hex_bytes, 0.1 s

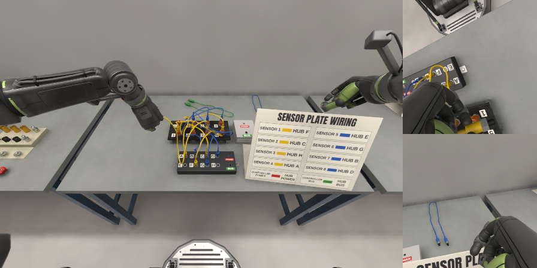R 355 277 368, -36 88 30, 64 0 77, 11, tips 18 29 107, 17 66 108, 7 44 74, -10 40 66, -21 39 59. L -193 397 443, -7 65 76, -34 -73 59, 2, tips 18 -34 106, 19 -57 108, 7 -45 63, -10 -43 55, -22 -42 50. Base. Head 0 48. Camera 620, 0 74 67, 100 0 0

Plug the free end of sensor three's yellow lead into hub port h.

808805808800800800E1E80080080080080080080080080080080080080080080080380380C800800800FFF8008008008008008008008008008008008008008008007D47EC7FF800800
